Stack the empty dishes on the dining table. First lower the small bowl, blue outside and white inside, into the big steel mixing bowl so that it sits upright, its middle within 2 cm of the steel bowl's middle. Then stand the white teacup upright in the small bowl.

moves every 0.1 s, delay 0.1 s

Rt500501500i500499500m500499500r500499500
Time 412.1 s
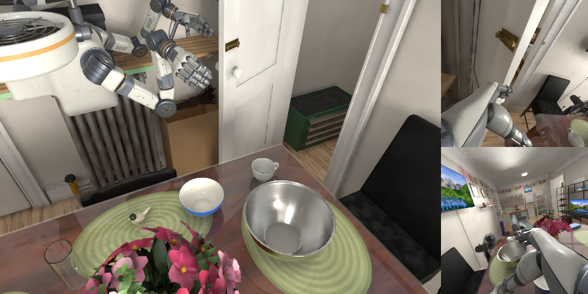C541 R494603464583554485502470405096t515488623i521606624m504606625r487607622l472604602e449652498 L481609576546554430418496443096t515512623i521394624m504394625r487393622l472396602e401638610

R502502497499499501500
R505506492497499502500t500502501i500498501m500497500r500497500l500498501
R509512485495498504500
R514518479492496506500t500503501i500498501m500499500r500499500l501500500
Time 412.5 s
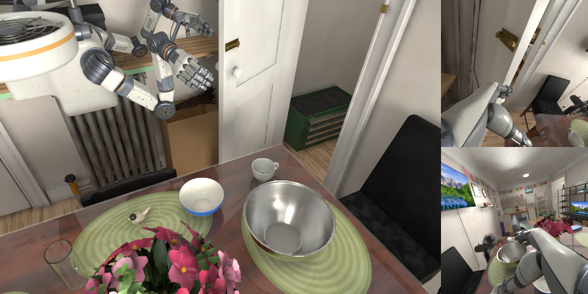C541 R496606460581556484505467406096t515490624i521604625m504604625r488604622l472603603e448655495 L481609576546554430418496443096t515512623i521394624m504394625r487393622l472396602e401638610

R518521474490495507500t500506501i500496501r500497500l500498501e487518467
R519522472490495507500t500513503i500493502m500498501r500495500l500496502e486517457
R518521471491495507500t500503500i500496500m500495500l500498501e486513463
R519521471490495507500t500500499i500497499r500497500e485511470
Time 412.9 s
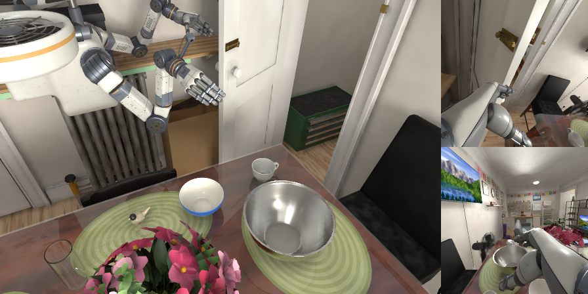C541 R504616448576563482517455413085t515499626i521597627m504601626r488599622l472600605e442662480 L481609576546554430418496443096t515512623i521394624m504394625r487393622l472396602e401638610

R519520471490496507500t500499499m500496500r500497500l500497502e485508474
R520521471489496508500i500501500m500499500r500495500l500495503e486506475
R519521472490495507500t500516501i500493501m500495500
R519522472490495507500t500504500i500495500r500496500l500498501
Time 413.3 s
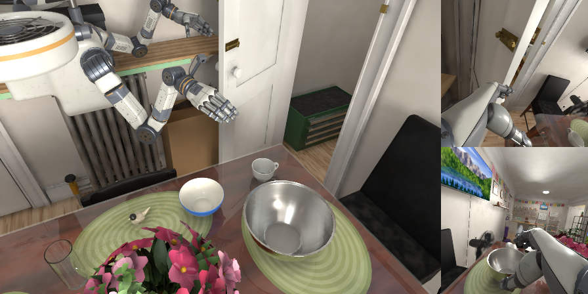C541 R512625435570568477529445422080t515501625i521595626m504597625r488594622l472595607e435664469 L481609576546554430418496443096t515512623i521394624m504394625r487393622l472396602e401638610

R519522472490495507500t500501499i500497499m500495500r500497500l500497501
R519523473490495507500t500498500i500502500m500499500r500496500l500497501
R518524473489496508500t500515500i500494501m500495500r500496500l500496501
R518525474489496508500t500503500i500495500m500495500r500496500l500497501
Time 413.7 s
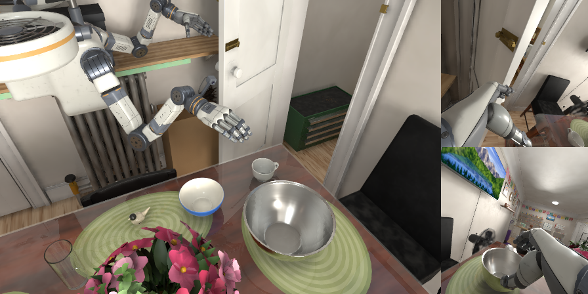C541 R520636422563572472541438434070t515507625i521591626m504592625r488590622l472591608e431664459 L481609576546554430418496443096t515512623i521394624m504394625r487393622l472396602e401638610

R518527475490495507500t500500499i500498499m500495500r500496500l500497501
R517529475490495507500t500497499i500499499m500495500r500496500l500497501
R516530477490495507500t500501500i500496500m500495500r500496500l500496500
R515532479490495507500t500510499i500494500m500497499r500497500e495494483
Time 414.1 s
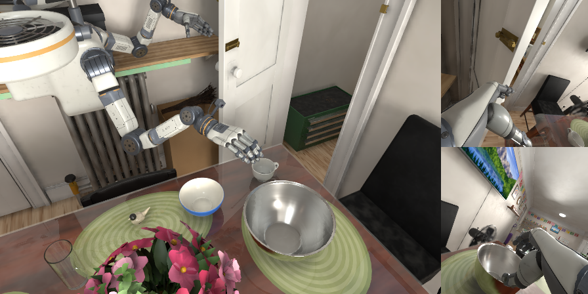C541 R528648411558574465553434447062t515509624i521586625m504585625r488585622l472587609e428662452 L481609576546554430418496443096t515512623i521394624m504394625r487393622l472396602e401638610

R512527483491496506500t501523497i500488499m500494499l500498500
R509519488494497504500t500508500i500495500m500497500
R505511494497498502500t500492501i500502501m500499501
R502505498499500501500i500505500
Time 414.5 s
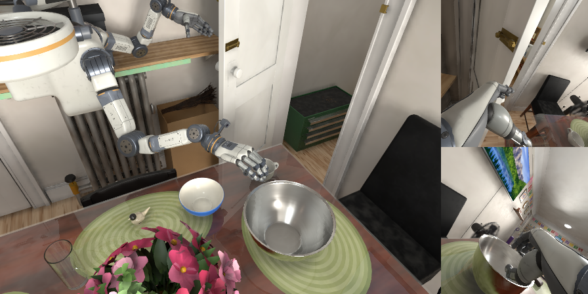C541 R531657405554574461560433456046t515520624i521580626m504581625r488583622l472585609e427660447 L481609576546554430418496443096t515512623i521394624m504394625r487393622l472396602e401638610

R500501500i500503500m500501500
Rt500497500
hold
R500503500 L500503500
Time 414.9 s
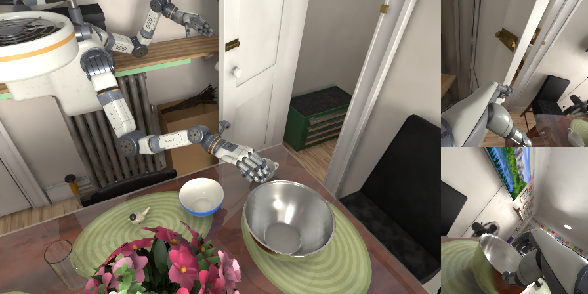C541 R531658405554574461560433456056t515511625i521583625m504582625r488583622l472585609e428660448 L481609576546554430418496443096t515512623i521394624m504394625r487393622l472396602e401638610

R500510500e499509499 L500510500e499510500
R500518500e499518499 L500518500e500518500
R500522500e500522499 L500521500e501521500
R500518500e500520499 L500518500e501519500
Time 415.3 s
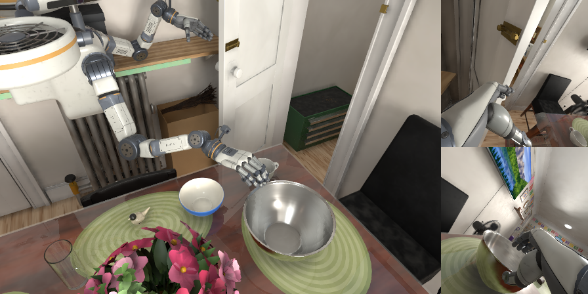C541 R531665405554574461560433456056t515511625i521583625m504582625r488583622l472585609e427667448 L481616576546555430418496443096t515512623i521394624m504394625r487393622l472396602e401645610

R500511500e500514499 L500512500e501513500
R498497502 L498500502
R499500501
hold
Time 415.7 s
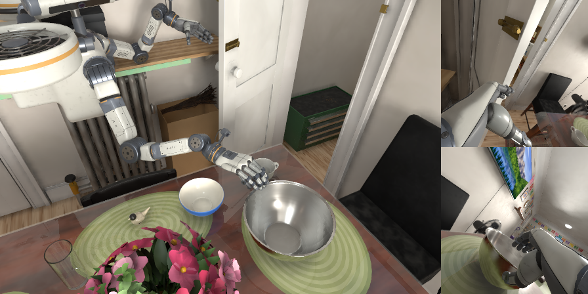C541 R531666405554574461560433456056t515511625i521583625m504582625r488583622l472585609e427668448 L481617576546554430418496443096t515512623i521394624m504394625r487393622l472396602e400646610

L499499501
R499498501
R499495501 L499497501
R499492501e500494500 L499493501e501493500
R499490501e500490500 L499490501e500490500
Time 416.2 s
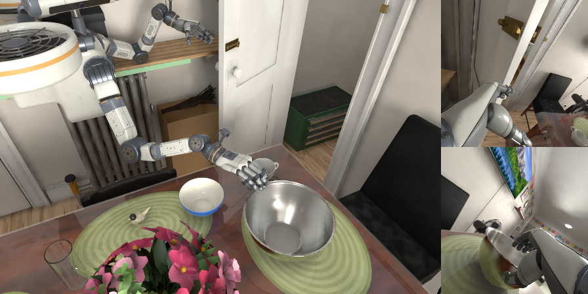C541 R531665405554574461560433456056t515511625i521583625m504582625r488583622l472585609e427667447 L481616576546555430418496443096t515512623i521394624m504394625r487393622l472396602e401645610

R500492500e500491500 L500492500e500491500
hold
hold
hold
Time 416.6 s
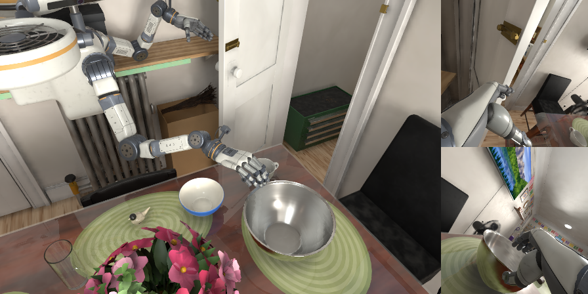C541 R531663405554574461560433456056t515511625i521583625m504582625r488583622l472585609e427665447 L481614576546555430418496443096t515512623i521394624m504394625r487393622l472396602e401643610

hold
hold
R500498500 L500498500
R500494500e500494500 L500494500e500494500
R500494500e500493500 L500494500e499493500
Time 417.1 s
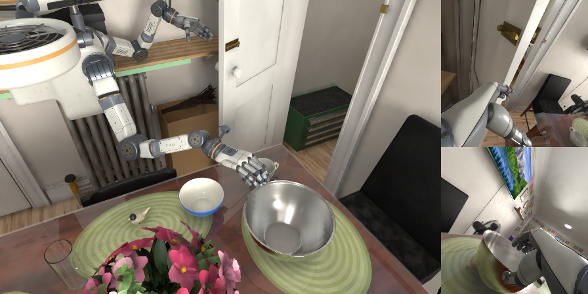C541 R531661405554574461560433456056t515511625i521583625m504582625r488583622l472585609e427664447 L481612576546554430418496443096t515512623i521394624m504394625r487393622l472396602e401642610

hold
hold
hold
hold
R501506499
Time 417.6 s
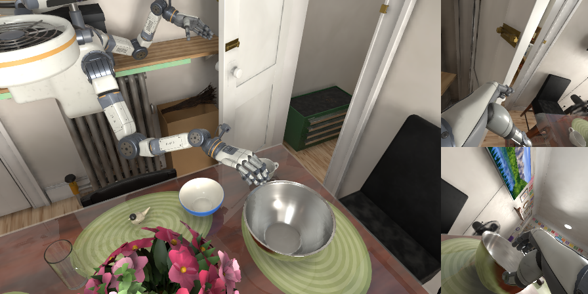C541 R531661405554574461560433456056t515511625i521583625m504582625r488583622l472585609e427663447 L481612576546554430418496443096t515512623i521394624m504394625r487393622l472396602e401641610

R503514498
R505522498
R505526497
R505527496
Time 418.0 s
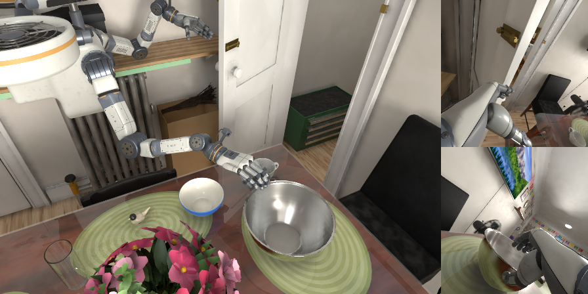C541 R533668404554574461560433456056t515511625i521583625m504582625r488583622l472585609e428664450 L481612576546554430418496443096t515512623i521394624m504394625r487393622l472396602e401641610

R504525496
R501521498
R499516502
R495509506
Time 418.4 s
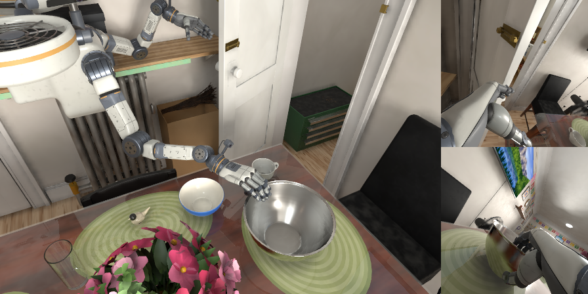C541 R534678403554574461560433456056t515511625i521583625m504582625r488583622l472585609e429666454 L481612576546554430418496443096t515512623i521394624m504394625r487393622l472396602e401641610

R492503508
R490500509
R490500510
R490500510i500499500
